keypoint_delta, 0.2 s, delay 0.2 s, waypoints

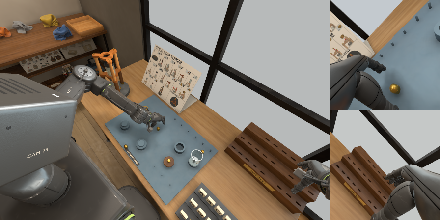R 427 485 128, 0 100 0, 66 0 75, 81, tips 13 -10 103, 18 89 104, 3 90 105, -11 90 102, -24 88 86. L -20 766 484, 0 100 -1, -79 -1 -61, 81, tips 13 11 103, 19 -85 105, 5 -90 105, -9 -33 58, -17 -32 52. Base. Camera 820, 2 78 62, 100 -3 0

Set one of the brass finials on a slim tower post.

R499500500501500501501500501 L502515505520500514481499486t500483501i500510500m500515500r500499497l500500499 B500500500
